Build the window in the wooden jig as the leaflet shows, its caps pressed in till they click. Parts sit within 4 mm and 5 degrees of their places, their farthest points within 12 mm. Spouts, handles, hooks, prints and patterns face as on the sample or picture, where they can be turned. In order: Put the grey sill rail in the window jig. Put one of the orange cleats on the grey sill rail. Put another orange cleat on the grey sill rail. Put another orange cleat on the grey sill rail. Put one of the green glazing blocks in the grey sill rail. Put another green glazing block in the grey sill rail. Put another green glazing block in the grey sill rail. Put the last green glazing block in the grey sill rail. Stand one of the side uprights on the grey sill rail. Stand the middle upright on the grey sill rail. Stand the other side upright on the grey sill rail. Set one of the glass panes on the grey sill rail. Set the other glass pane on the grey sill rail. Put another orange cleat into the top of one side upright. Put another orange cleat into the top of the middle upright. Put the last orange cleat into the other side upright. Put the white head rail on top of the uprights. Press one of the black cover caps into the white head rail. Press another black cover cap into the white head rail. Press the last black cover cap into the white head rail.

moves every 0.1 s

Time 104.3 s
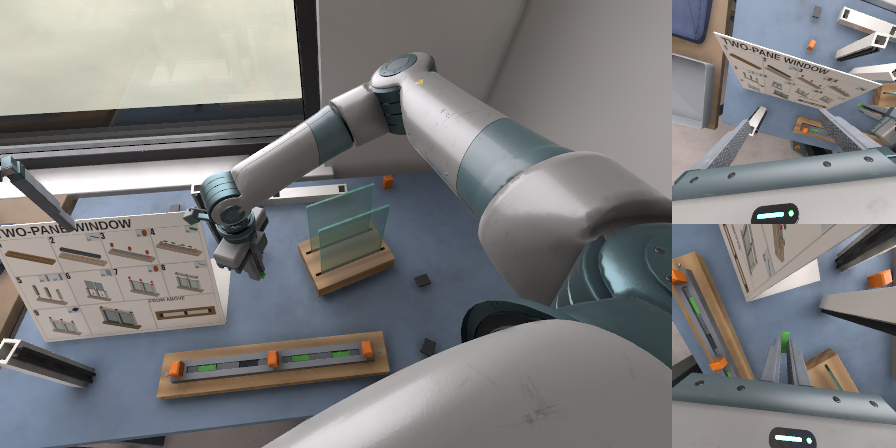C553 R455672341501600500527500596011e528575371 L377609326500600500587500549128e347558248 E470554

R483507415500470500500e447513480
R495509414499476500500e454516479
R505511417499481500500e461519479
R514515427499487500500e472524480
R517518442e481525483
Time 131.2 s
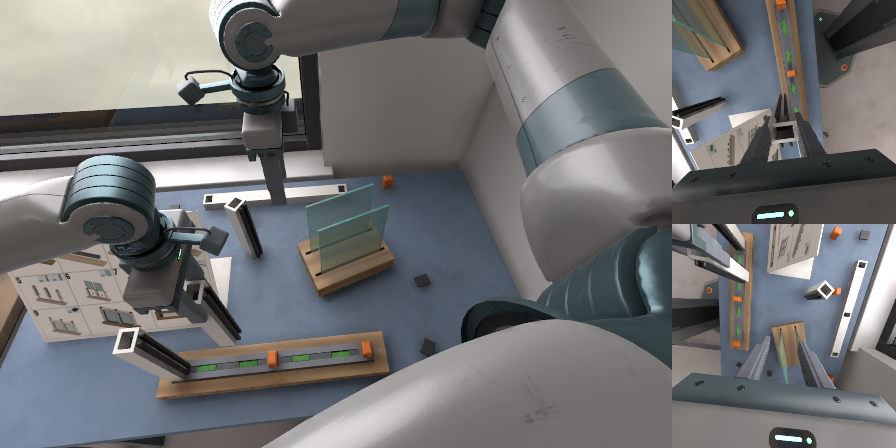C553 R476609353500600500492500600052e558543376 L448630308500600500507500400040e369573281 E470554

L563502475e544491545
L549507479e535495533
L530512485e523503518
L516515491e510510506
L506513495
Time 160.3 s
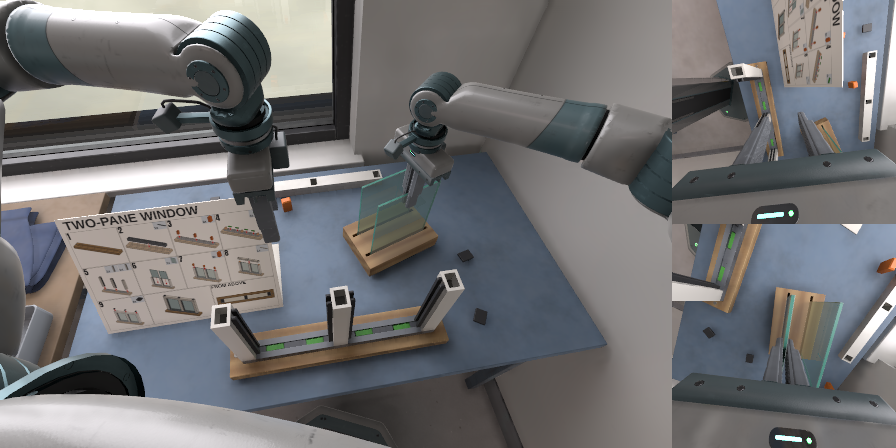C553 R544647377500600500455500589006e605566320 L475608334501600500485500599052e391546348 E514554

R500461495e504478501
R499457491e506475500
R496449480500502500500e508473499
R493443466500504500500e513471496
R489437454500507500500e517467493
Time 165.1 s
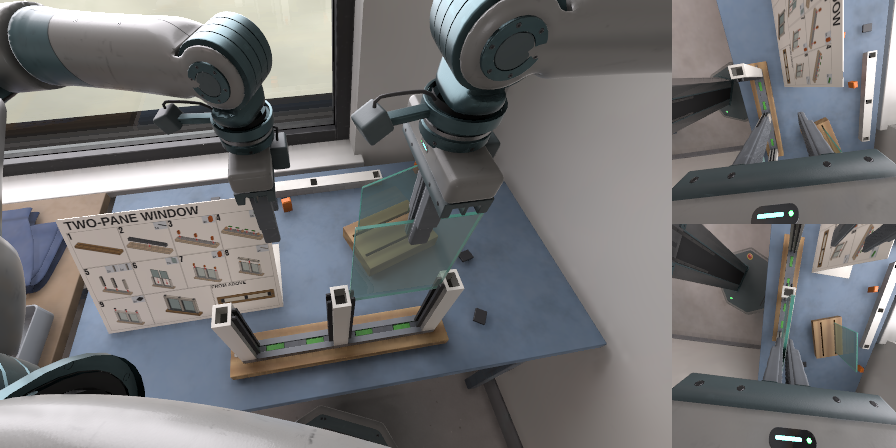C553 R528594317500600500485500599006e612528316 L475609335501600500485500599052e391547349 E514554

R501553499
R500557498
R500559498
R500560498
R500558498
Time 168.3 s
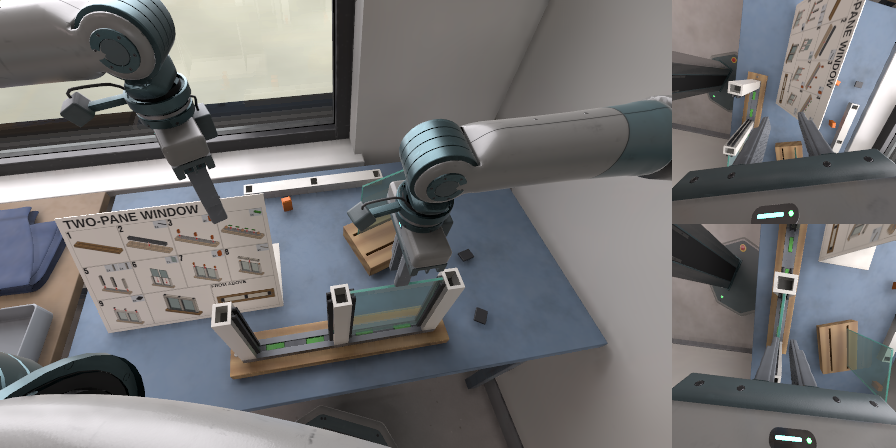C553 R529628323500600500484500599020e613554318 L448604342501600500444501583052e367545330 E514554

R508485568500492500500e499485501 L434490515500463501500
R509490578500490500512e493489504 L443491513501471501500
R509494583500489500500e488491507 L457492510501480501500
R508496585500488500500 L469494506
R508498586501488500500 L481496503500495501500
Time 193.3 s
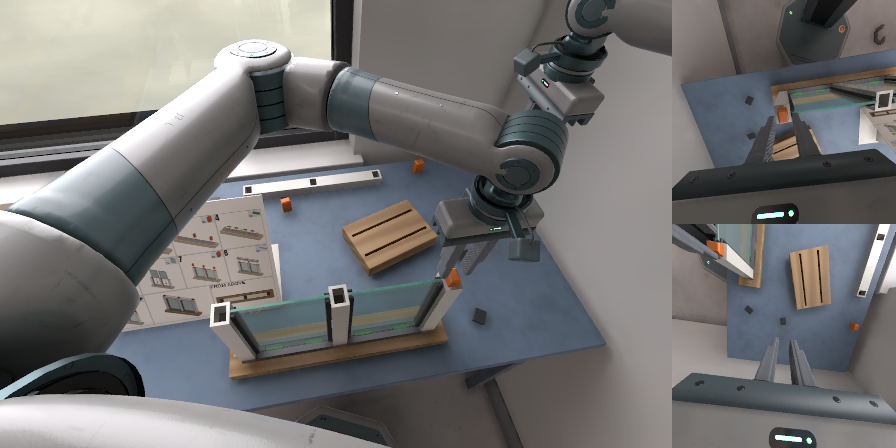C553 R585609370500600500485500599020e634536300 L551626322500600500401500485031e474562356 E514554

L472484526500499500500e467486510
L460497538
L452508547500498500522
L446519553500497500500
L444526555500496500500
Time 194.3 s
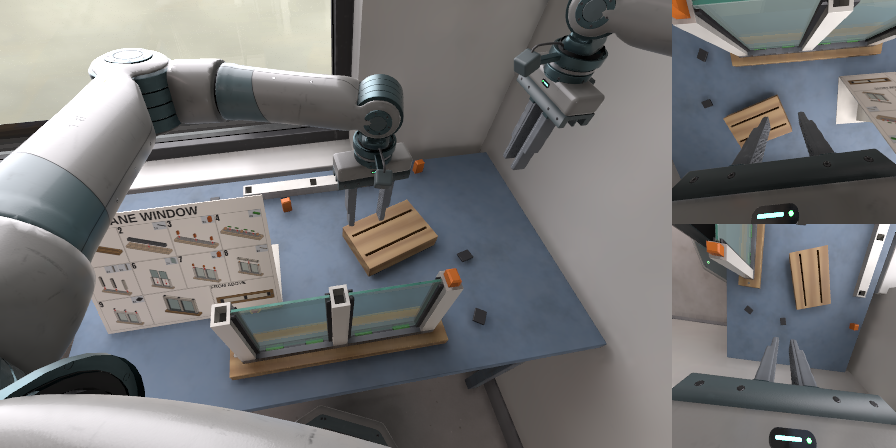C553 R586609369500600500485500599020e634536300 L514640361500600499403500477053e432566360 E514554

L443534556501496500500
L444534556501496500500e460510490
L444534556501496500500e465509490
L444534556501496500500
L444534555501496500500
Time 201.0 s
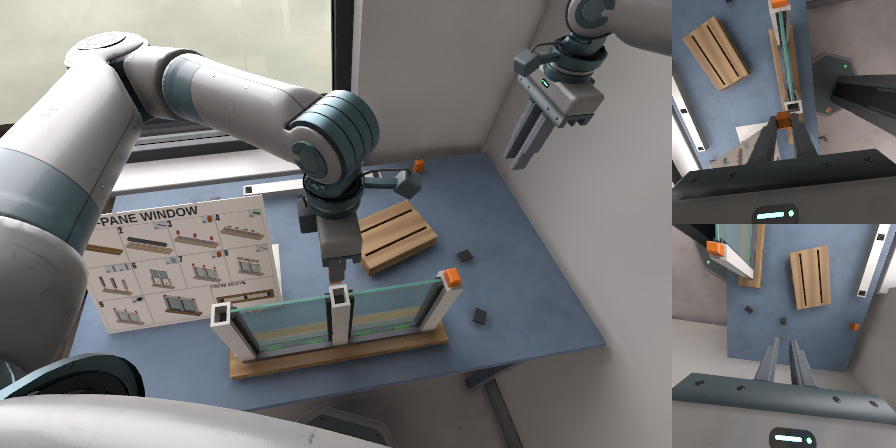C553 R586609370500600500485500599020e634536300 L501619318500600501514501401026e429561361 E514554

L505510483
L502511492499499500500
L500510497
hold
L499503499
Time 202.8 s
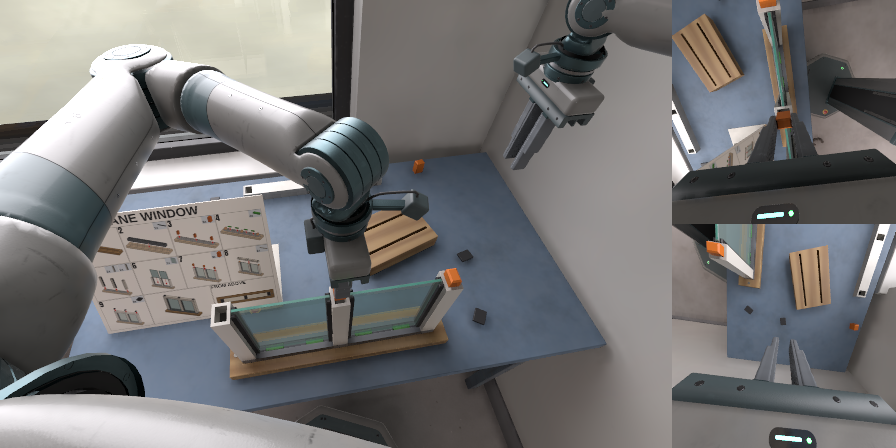C553 R586609370500600500485500599020e634536300 L502623314500600500515500401026e433565361 E514554

L500503499
L500507499
L500511499
L499514499
L499516499
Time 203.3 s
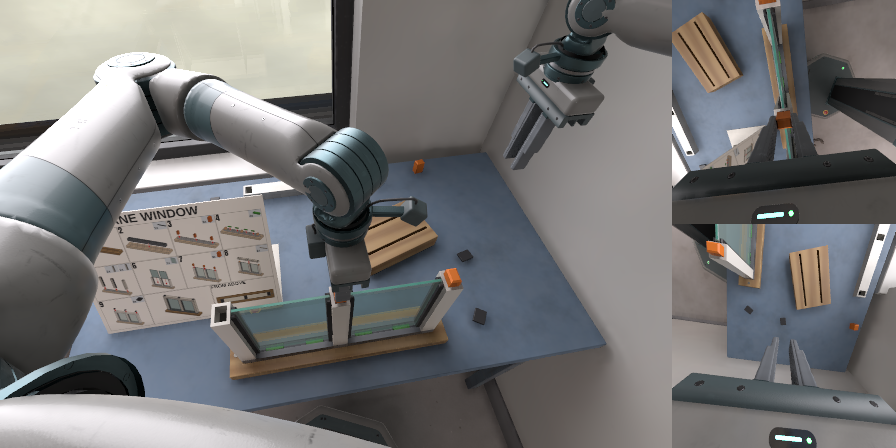C553 R586609370500600500485500599020e634536300 L503627314500600500515500401026e433567360 E514554

L499517499
L499517499
L499519499
L499519499
L499515499
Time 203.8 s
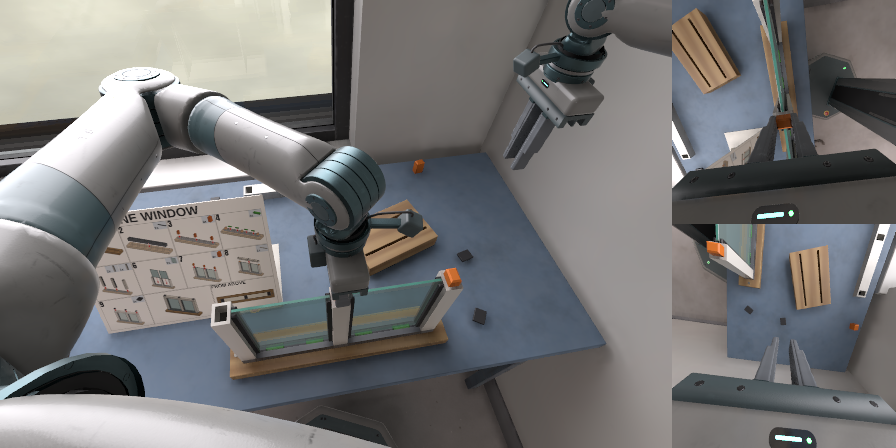C553 R586609370500600500485500599020e634536300 L503632314500600500515500401026e432572359 E514554

hold
hold
hold
hold
L498502500
L498499500
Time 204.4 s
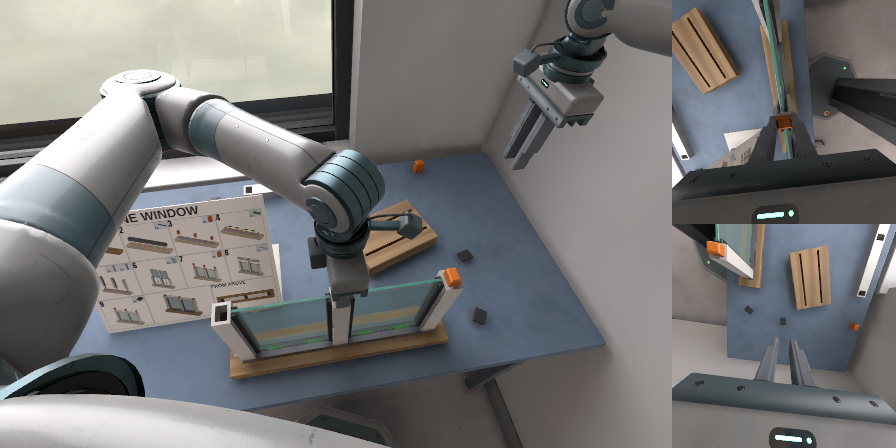C553 R586609370500600500485500599020e634536300 L503633314500600500515500401026e432573359 E514554

L498498500
L499498500500500500513
L499498499
hold
hold
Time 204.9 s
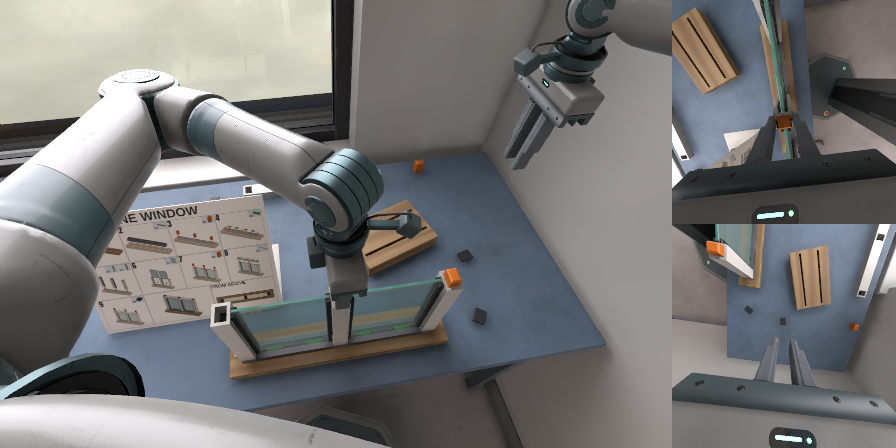C553 R586609370500600500485500599020e634536300 L503633314500600500515500401039e432572359 E514554

hold
hold
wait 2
L499494499
L499487499
L499476501
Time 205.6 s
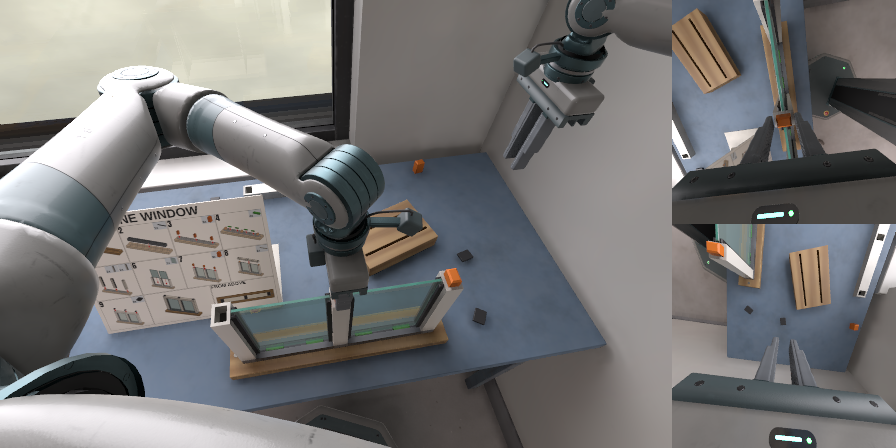C553 R586609370500600500485500599020e634536300 L503630314500600500515500401039e432571359 E514554

L498467504
L494459515
L490454525
L488458531
L488464530
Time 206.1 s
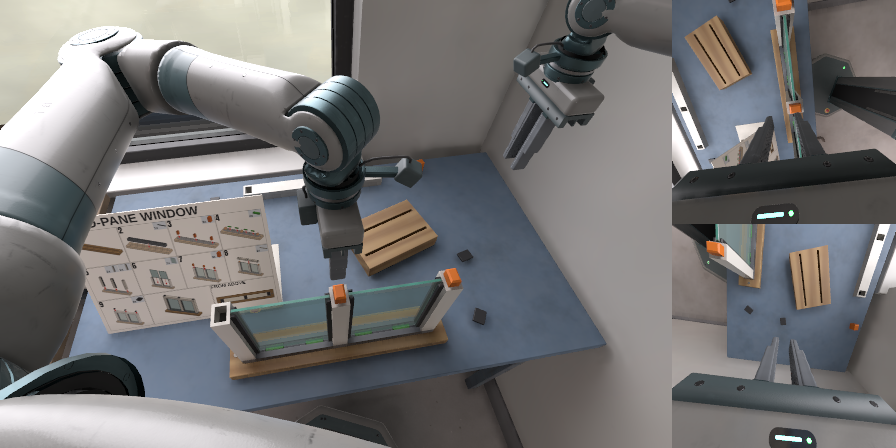C553 R586609370500600500485500599020e634536300 L500615322500600500515500401039e427559360 E514554

L490475524
L493482517
L496489510
L498493506
L499496503
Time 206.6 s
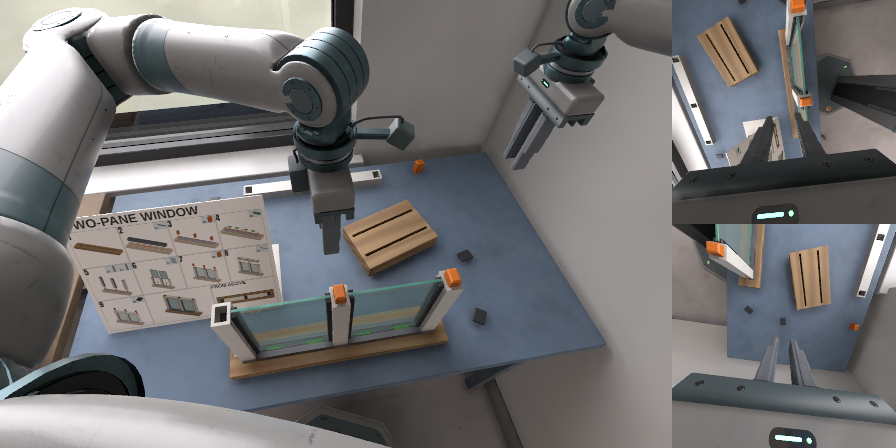C553 R586609370500600500485500599020e634536300 L498609328500600500515500401039e421554360 E514554

hold
hold
L499499499
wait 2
B500499502
B501496509
B502492519
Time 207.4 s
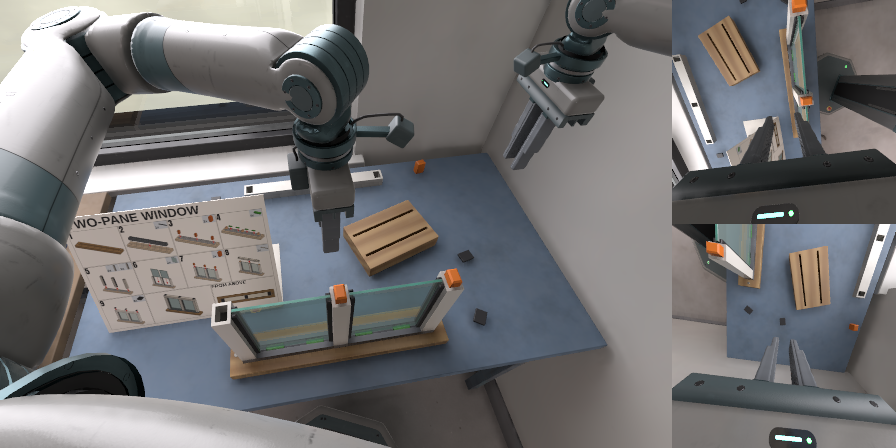C553 R586609370500600500485500599020e635536300 L498609328500600500515500401039e421553360 E514554

B503487530
B505482539
B506477548
B507474557
B508471564
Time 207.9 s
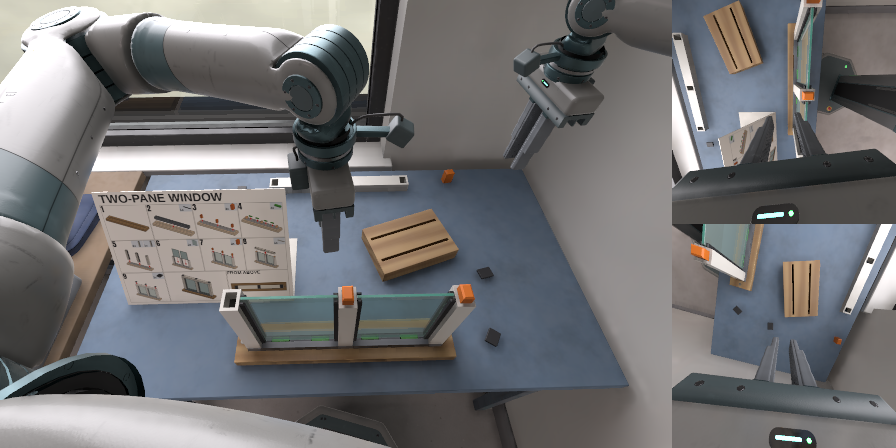C553 R586609370500600500485500599020e634536300 L498609328500600500515500401039e420554360 E514554

B509469570
B510466575
B511464580
B512463583
B512463584
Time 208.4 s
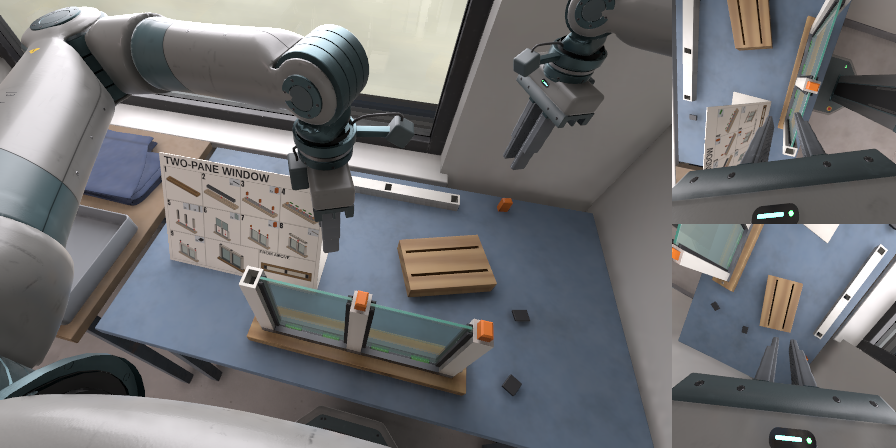C553 R586609370500600500485500599020e634536300 L498609328500600500515500401039e420554360 E514554

B511463584
B511463583
B510464580
B510466576
B509468571
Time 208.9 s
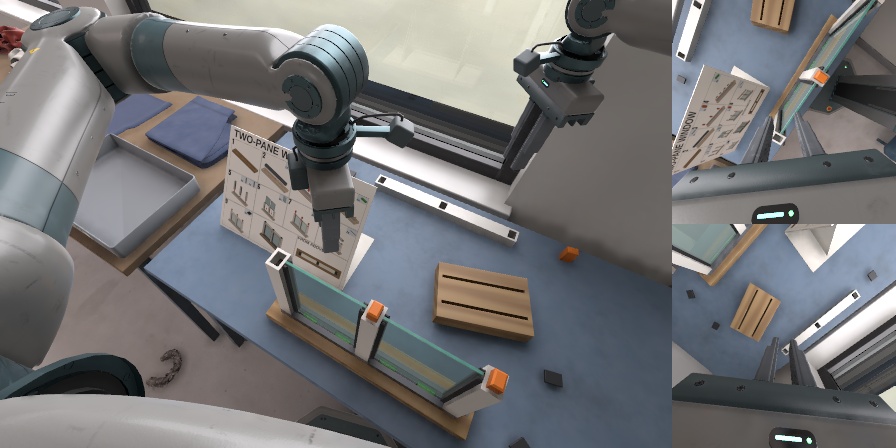C553 R586609370500600500485500599020e634536300 L498609328500600500515500401039e420554360 E514554

B509471565
B507474557
B506478549
B505481541
B504486531
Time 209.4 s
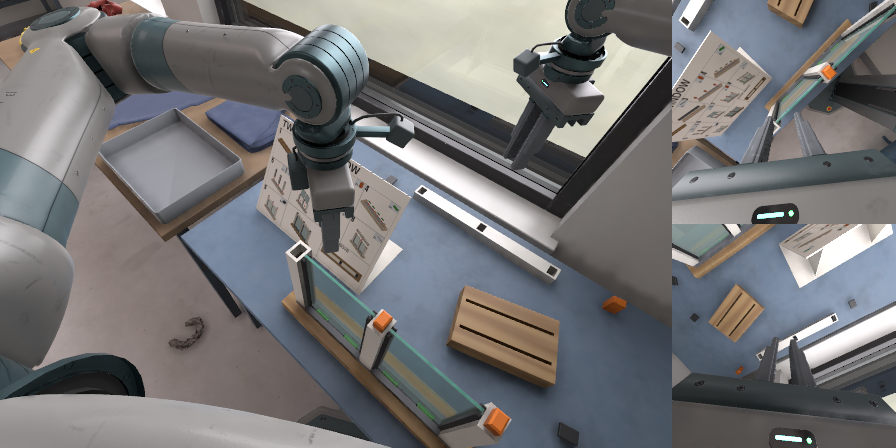C553 R585609370500600500485500599020e634536300 L498609328500600500515500401039e420553360 E514554

B502491521
B501496510
hold
hold
hold
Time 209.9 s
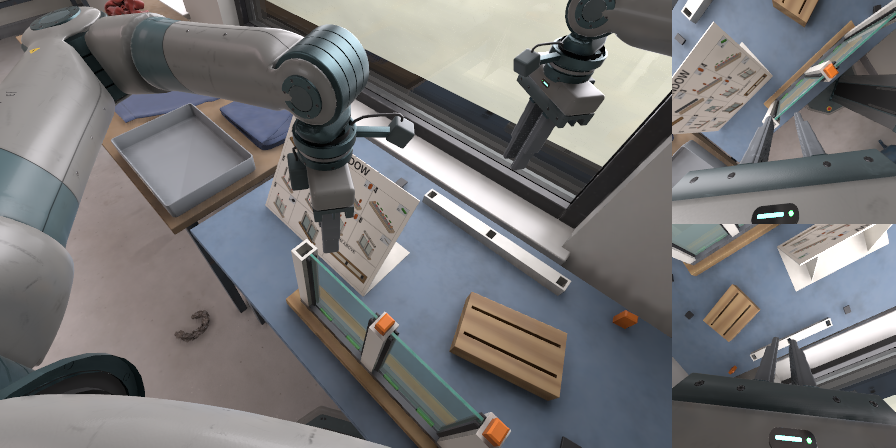C553 R586609370500600500485500599020e634536300 L498609328500600500515500401039e420553360 E514554

hold
hold
E488500
E462500
E428500
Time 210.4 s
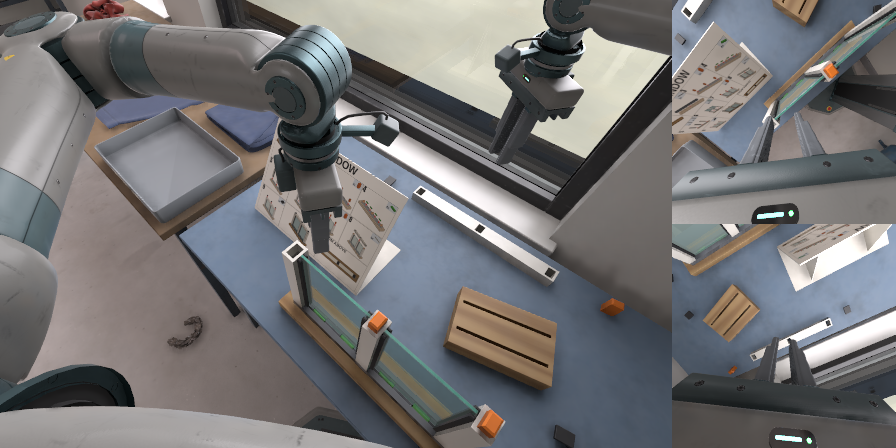C553 R575609376500600500477500597020e629536310 L491609328500600500523500403039e411553353 E510554

E399500
E385500
E391500
E418500
hold
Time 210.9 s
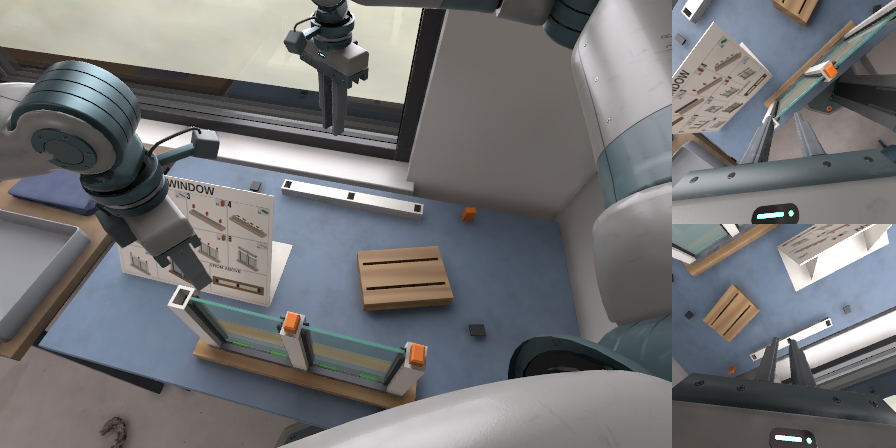C553 R496609395500600500432500573020e575536364 L447609311500600500568500427039e365553293 E480554

hold
hold
hold
hold
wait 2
R507503500500500500533 L493498497
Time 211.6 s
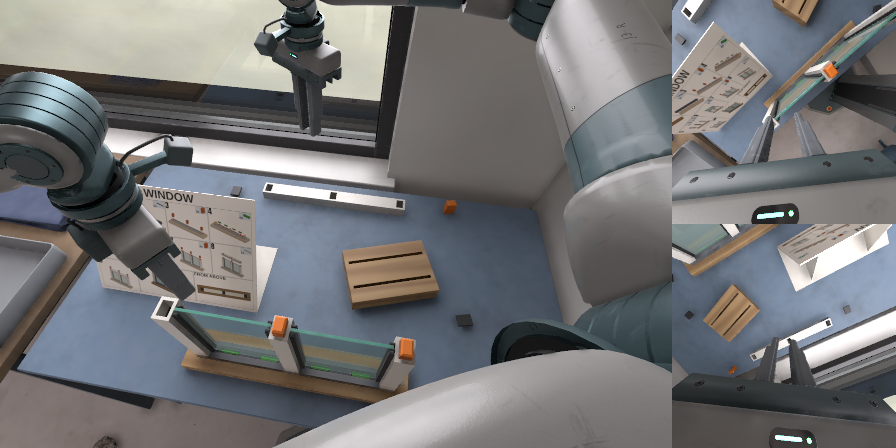C553 R489609394500600500429500570020e570536368 L443609309500600500571500430039e362553287 E477554

R515508501500502500500 L484497495
R532519504500507500500 L468496492
R546528506500514500500 L452494489
R556535507500525500500 L438492486
R560538508500534500500e547519489 L428491484
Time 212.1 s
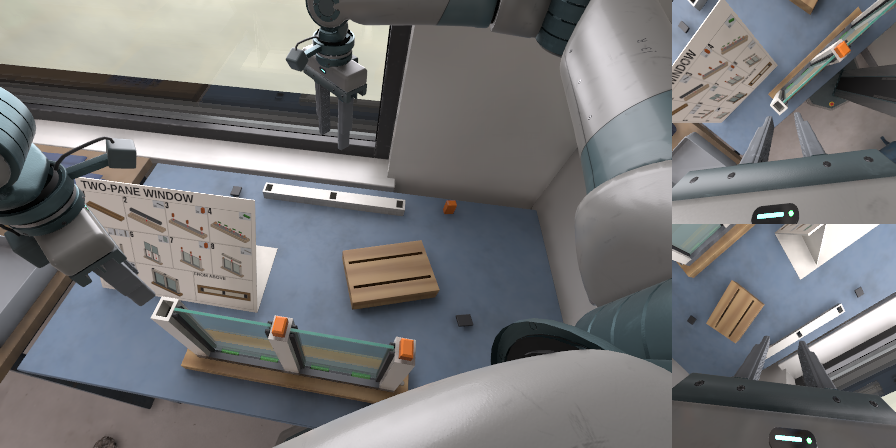C553 R503618397500600500442500581053e580541366 L428607306500600500571500430039e353553274 E477554

R560537508500540500500e544518488 L423491483
R558536508500543500500e541517487 L421491482
R556534508500544500500e536515487 L421491482
R555534508500545500500 L423491483
R555534509500545499500 L431492485
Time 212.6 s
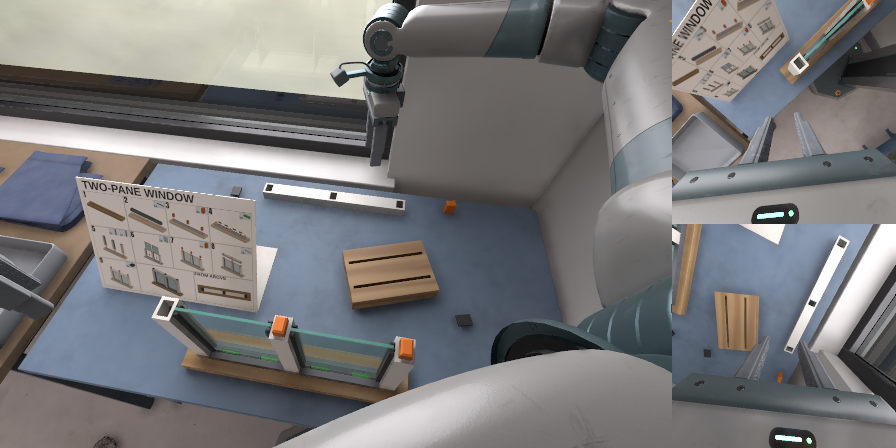C553 R526633400500600500497500600053e598547361 L397604300501600500571499430039e339551242 E477554

R556534509500545499500 L442492487
R556535508500545499500 L457494490
R556534508501545500500 L470496493
R555534508501545500500 L482497495
R555534508501545500500e525512484 L490498497
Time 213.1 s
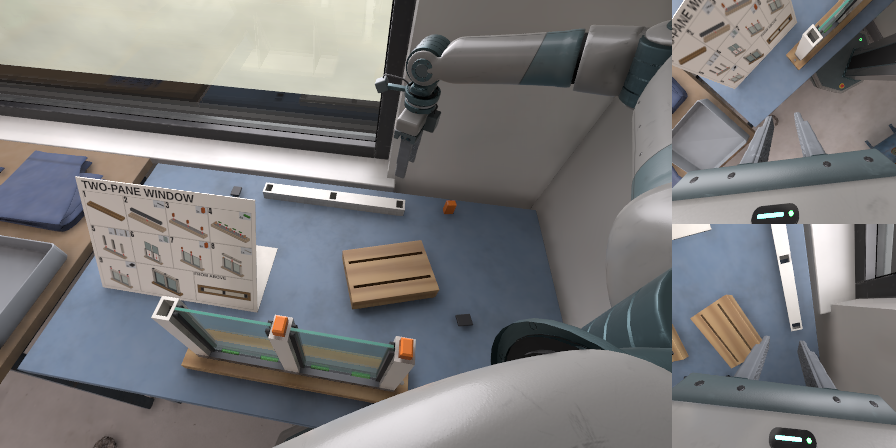C553 R547646404500600500555500583053e610554354 L382602297501600500571500430039e336551227 E477554

R555534509500545500500e519511487 L495498498
R555534508500544500500
R555534508500544500500
R555536508500544500500
R557540508500543500500 L500500498
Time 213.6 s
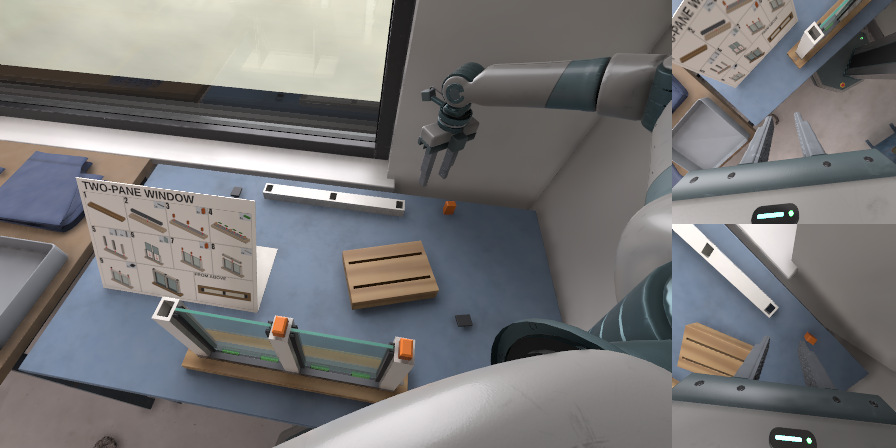C553 R568661407500600499593501537053e618559348 L381603297500600500571500430039e336551226 E477554

R559543509501540499500
R555545508501532499500
R547544507501522499500e499518498 L500499499
R532537505501512500500e494516503
R518529503
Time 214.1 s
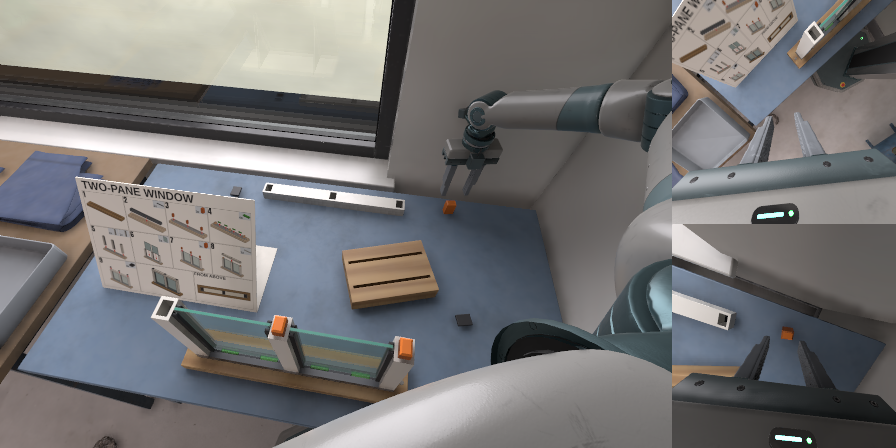C553 R587678410500600499600500501053e620565345 L380602297500600500571500430039e336551226 E477554

R507519500
R502512499
R501506499
R500503499
hold
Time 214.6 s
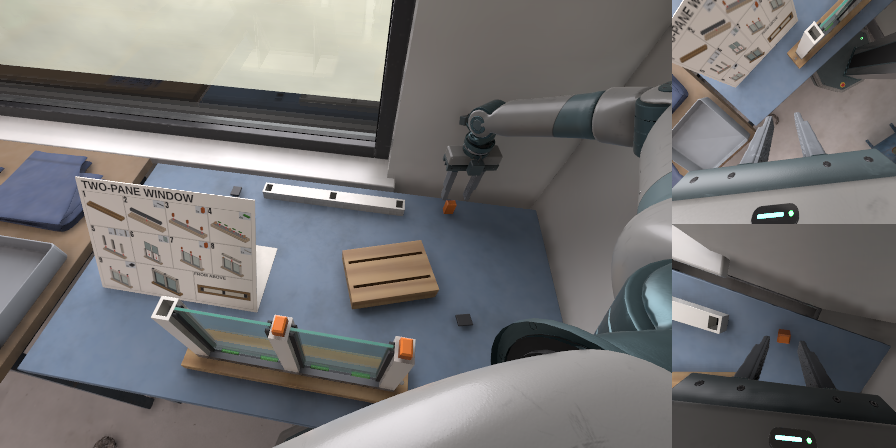C553 R588682411500600500600500501053e619568346 L381602297500600500571500430039e336551226 E477554

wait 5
R499498498
hold
hold
hold
R500504500
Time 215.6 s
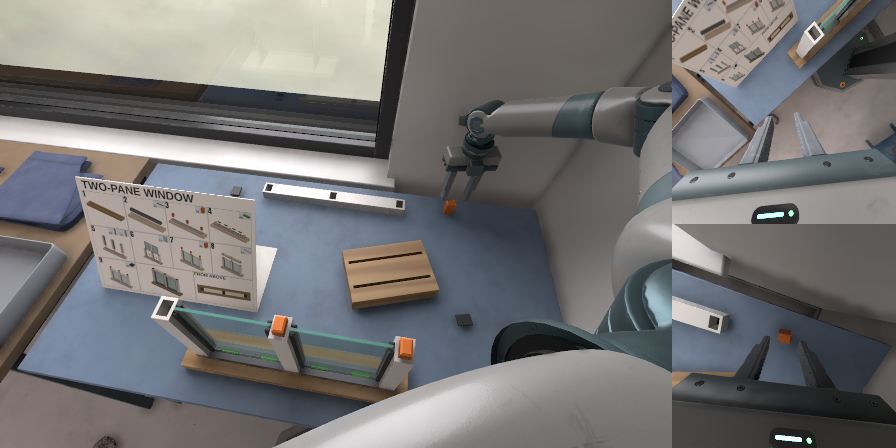C553 R588682410500600500600500501053e619568346 L381602297500600500571500430039e336551226 E477554

R500510500
R500518500
R500522500
R500522500
R500518499
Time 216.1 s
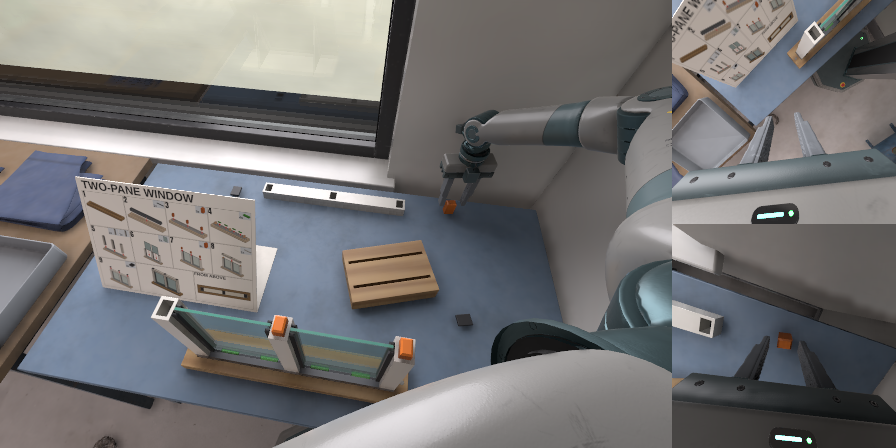C553 R588690411500600500600500501053e616572347 L381602297500600500571500430039e336551226 E477554

hold
R500504499
hold
R500499499500500500460
R500499499500500500460
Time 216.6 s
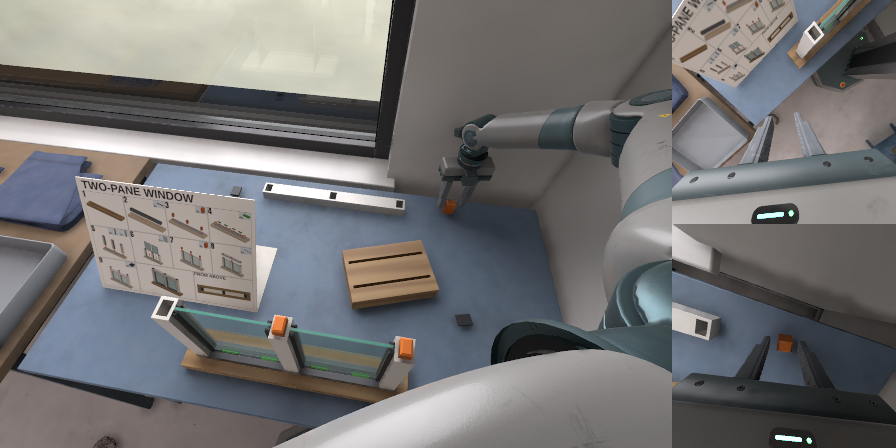C553 R588692411500600500600500501035e615574347 L381602297500600500571500430039e336551226 E477554

R500499499500500500460
R500499499500500500474
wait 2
R500492499
R497485497
R488475491500499500500
R476468483500498500500
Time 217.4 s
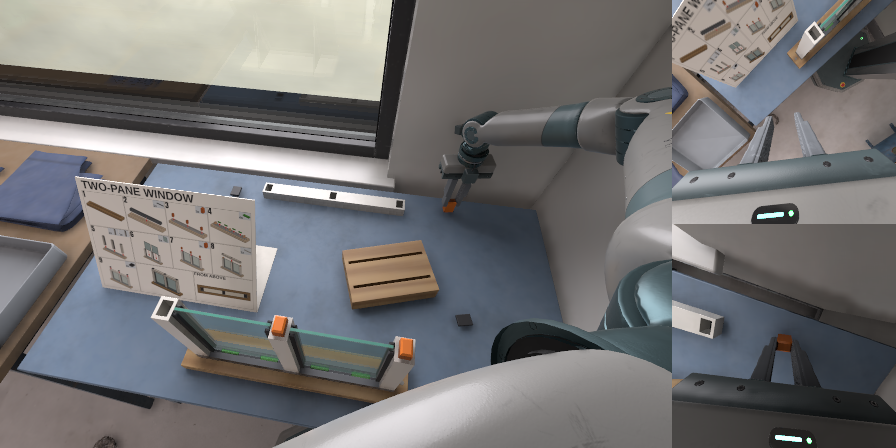C553 R587688410500600500600500501026e617572346 L381602297500600500571500430039e336551226 E477554

R460463473500496500500e508478500
R447461465500494500500
R439462459499490500500
R435465456499487500500
R434467455499484500500e491487509
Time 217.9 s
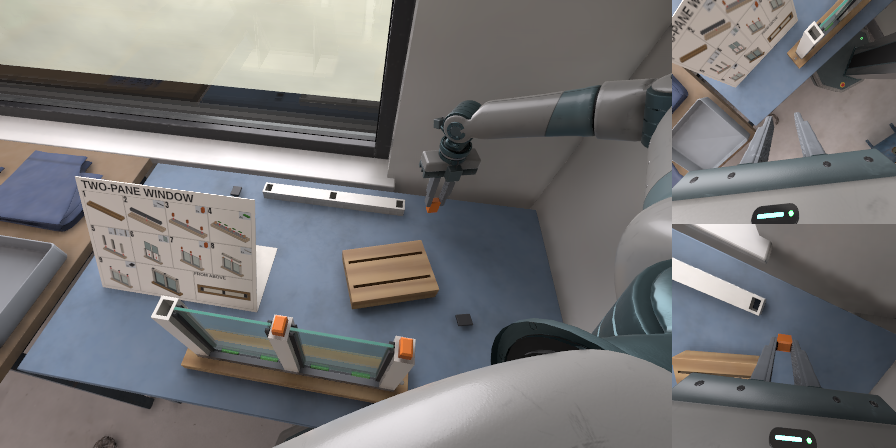C553 R567674398501600500599499510026e620564346 L381602297500600500571500430039e336551226 E477554

R433468455499482500500
R433468455499480500500
R433469455499479500500
R433469455499479501500
R433469454499479501500e463492523
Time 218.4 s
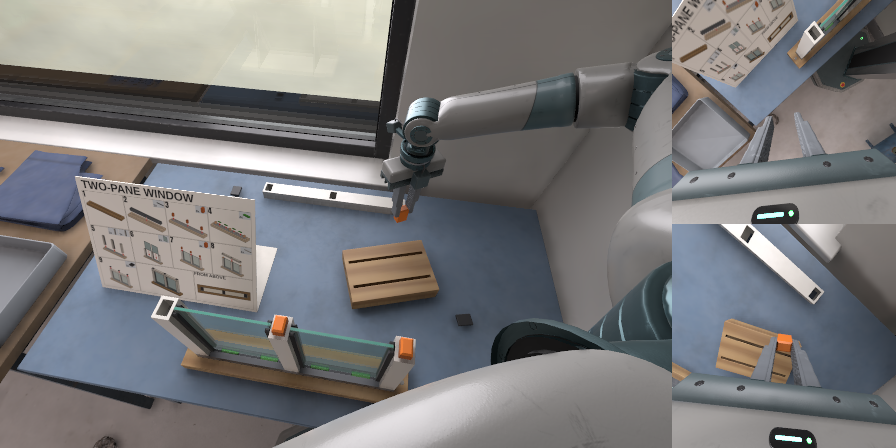C553 R541662381501600500593499536026e613560352 L381602297500600500571500430039e336551226 E477554

R433470454500480501500
R433469455500479500500
R434470455500479500500
R433469455499479500500e440490526
R433470455499479500500
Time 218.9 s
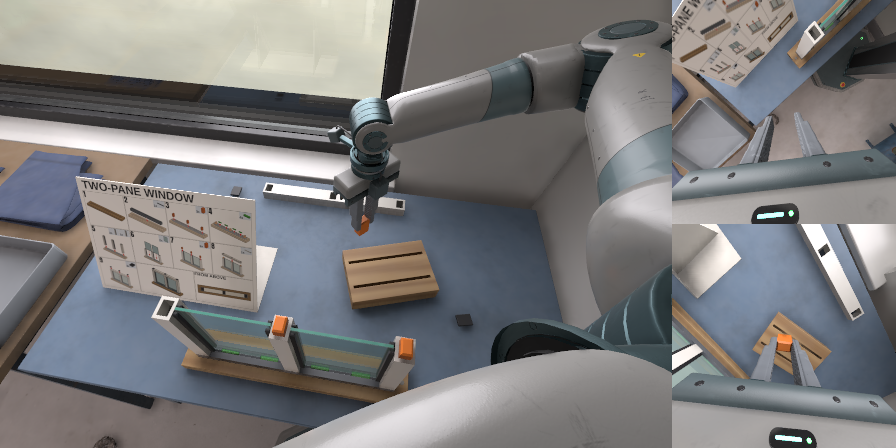C553 R514651364500600500579500561026e595558362 L381602297500600500571500430039e336551226 E477554

R434470455499480500500
R434470455500479500500
R434469454500479501500
R434469454500479501500e421485510
R434470455499479500500e419484506
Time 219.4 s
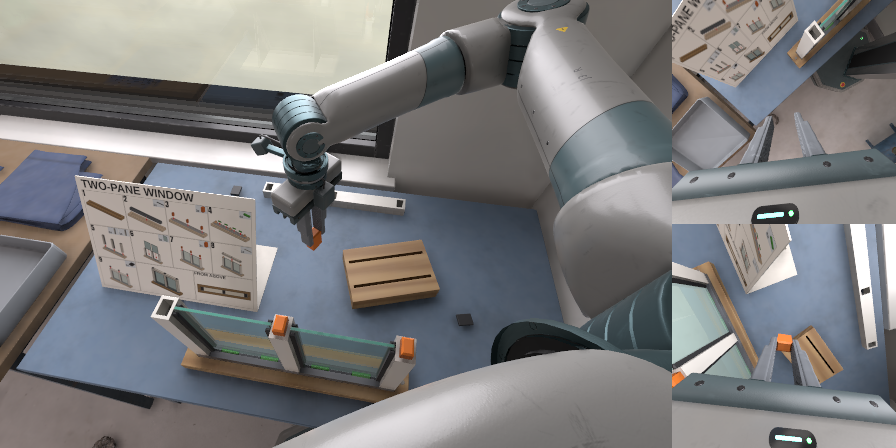C553 R487639347501600500559500581026e567552369 L381601297500600500571500430039e337550226 E477554

R434470455499480500500e418483502
R433470455500480500500e417483496
R433469455500480501500
R434469455500480501500
R435471454500482501500
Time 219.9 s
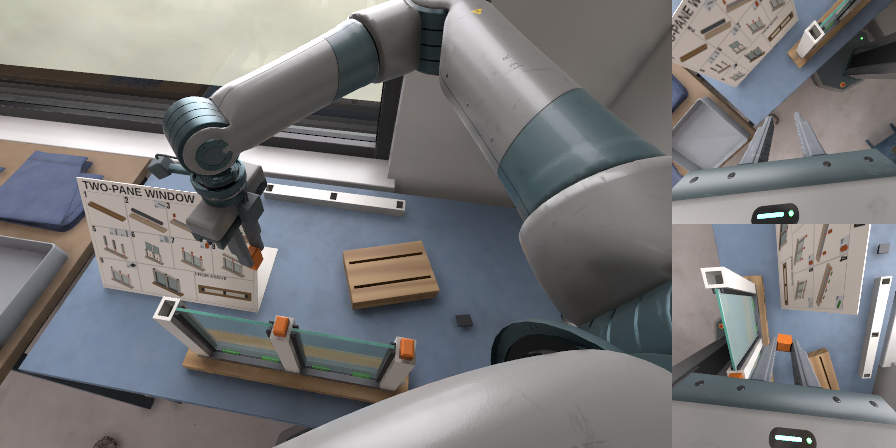C553 R461628330501600500535500594026e535546368 L381603297500600500571500430039e337551226 E477554

R434473454500485501500
R436475456500488501500
R438479458500491501500e432488470
R448487464
R460496471500497501500
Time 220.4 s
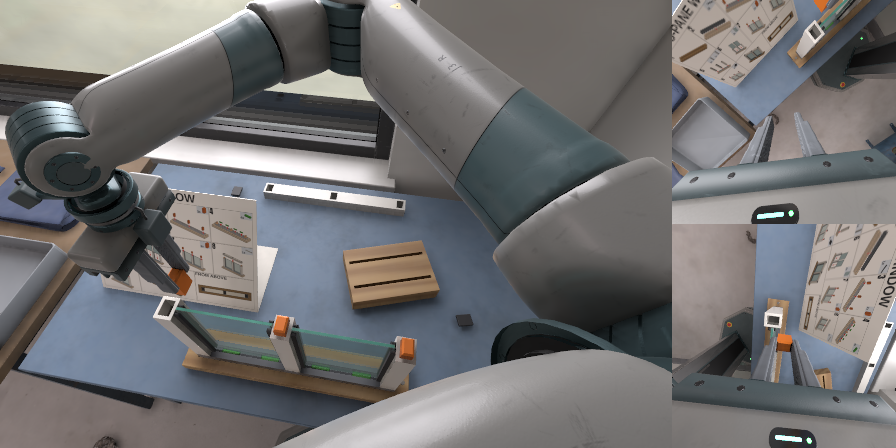C553 R435619314501600500519500598026e506541358 L381602297500600500571500430039e337551226 E477554

R475506482
R488511490
R496513496
R500510499
R501506499
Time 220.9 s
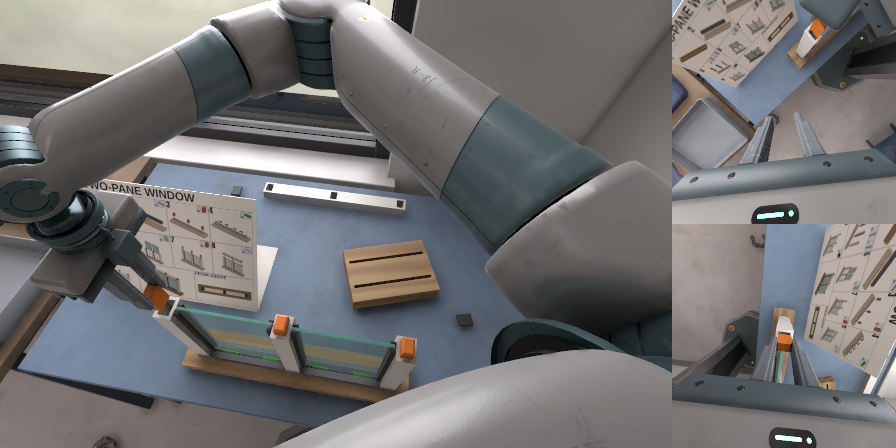C553 R429622309500600500518500598026e499543355 L381602297500600500571500430039e337550227 E477554

hold
hold
hold
hold
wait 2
R503499500
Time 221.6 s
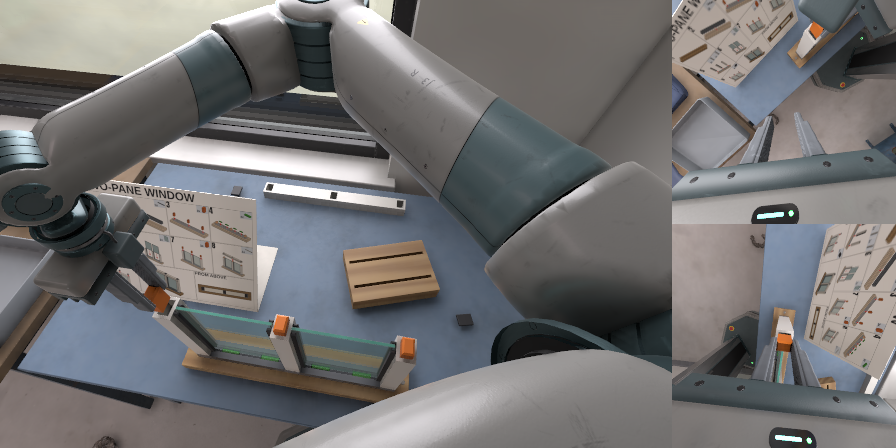C553 R429623309500600500518500598026e499544355 L381602297500600500571500430039e337550226 E477554

hold
R504500500
hold
hold
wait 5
R501500499
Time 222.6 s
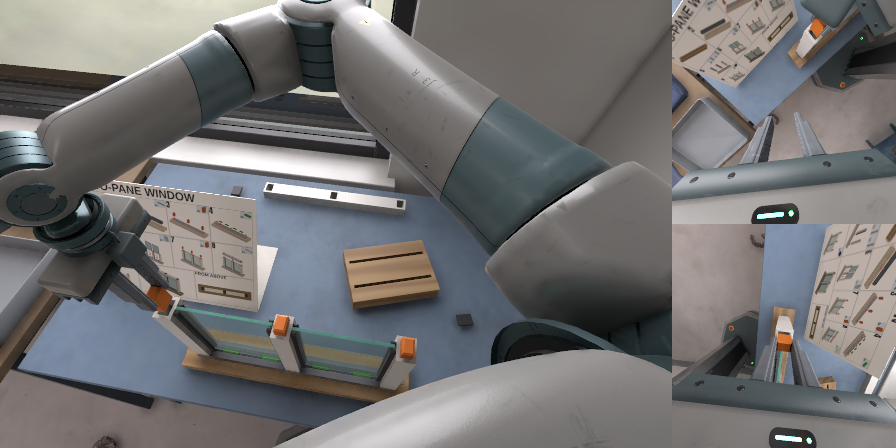C553 R429623309500600500518500598026e500544355 L381602297500600500571500430039e337550227 E477554

R500502499
R500507500
R500511500
R501514500
R502515499
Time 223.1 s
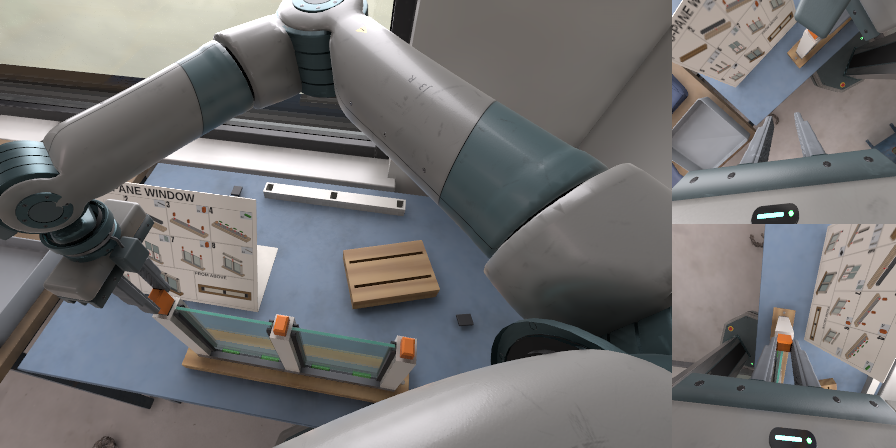C553 R429626309500600500518500598026e499546355 L381602297500600500571500430039e337550227 E477554

R502516499
R502517499
R502520500
R501520500
R501516500
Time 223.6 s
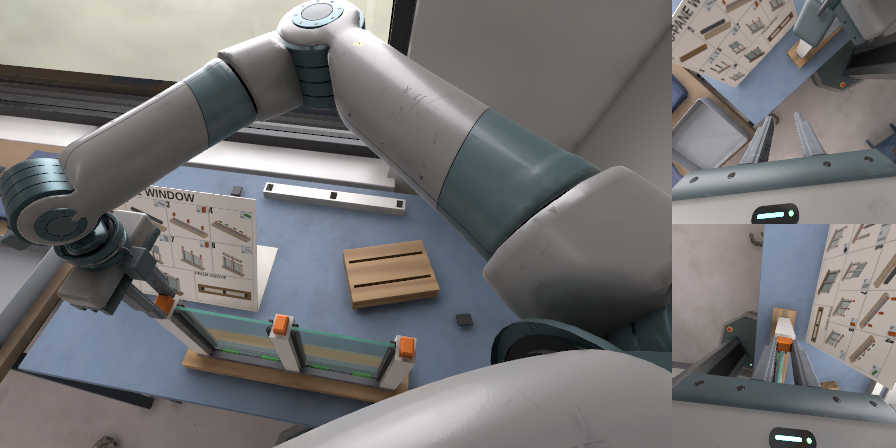C553 R429632310500600500518500598026e499550355 L381602297500600500571500430039e337551227 E477554

hold
R502506500
hold
hold
R502502501
R502500501
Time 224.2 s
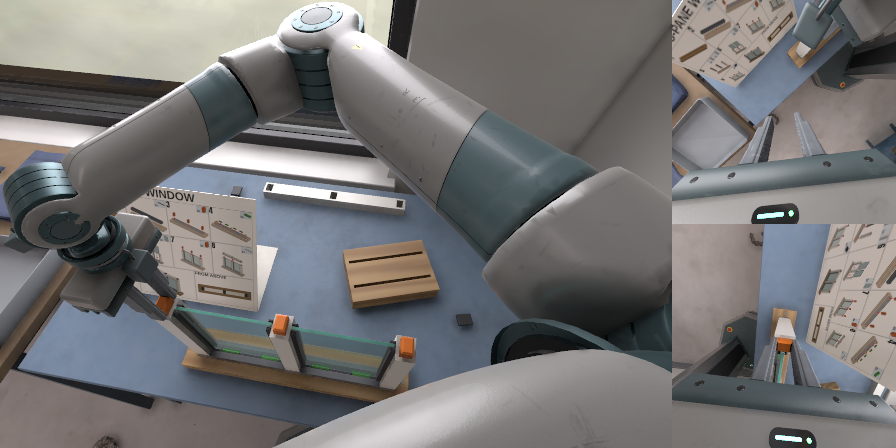C553 R429633309500600500518500598026e499551355 L381602297500600500571500430039e337551227 E477554

R502499501
R502499501500500499513
hold
hold
hold
hold
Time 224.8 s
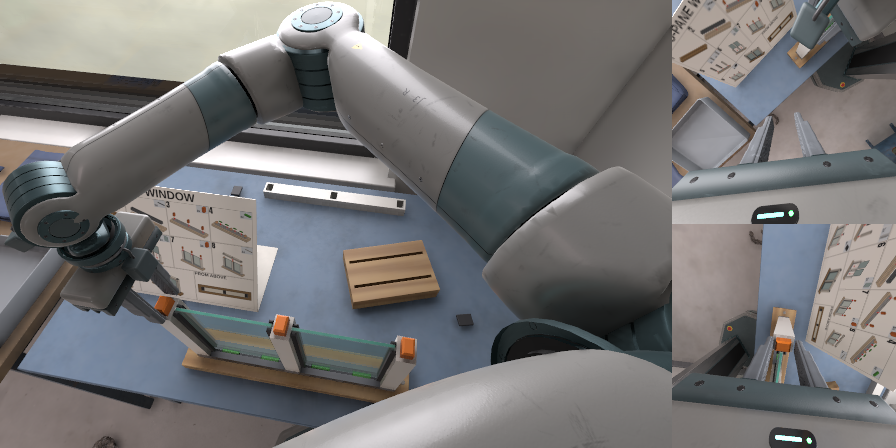C553 R429633310501600500518500598039e499551355 L381602297500600500571500430039e337550227 E477554

R501499499
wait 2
R501493499500500501500
R502486499
R506480502
R513479507
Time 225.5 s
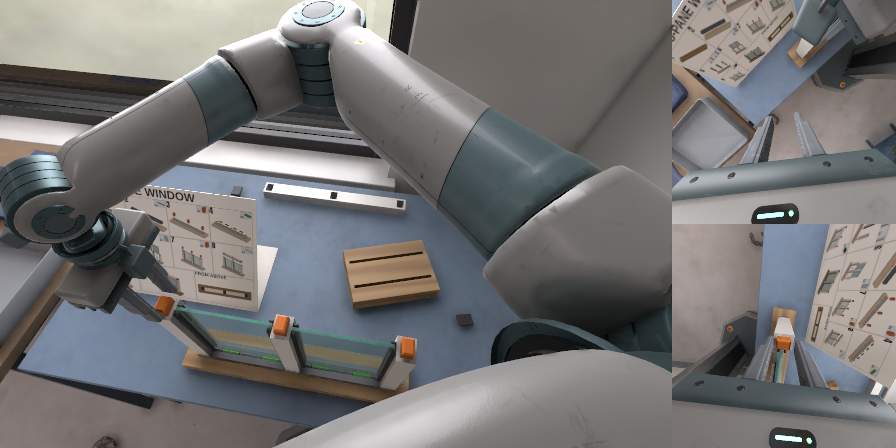C553 R429630310500600500518500598039e500549355 L381602297500600500571500430039e337550227 E477554

R526485517e525489514
R540494528e542493522
R553505540e555499526
R560513547500500500527e566505528 Le500499500
R562518552e571510526
